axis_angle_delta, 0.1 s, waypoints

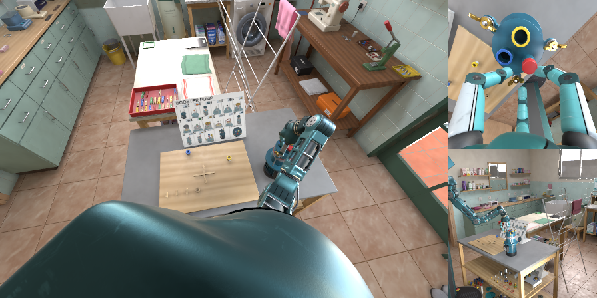R 580 43 296, 0 0 -100, -60 -80 0, 43, tips 0 -29 152, 28 16 153, -25 14 153. Base. Head 34 57. Camera 88 37 934, 45 31 -84, 56 -83 0

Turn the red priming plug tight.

position: -0.1 -1.2 0.0; rotation: 0.52 -0.02 0.85 0.4; gripper: 3.6; thumb: 0.0 0.0 0.0; index: -0.9 -0.5 -0.3; middle: 0.0 0.0 0.0
base: 0.0 0.0 0.0
head: -0.2 0.0
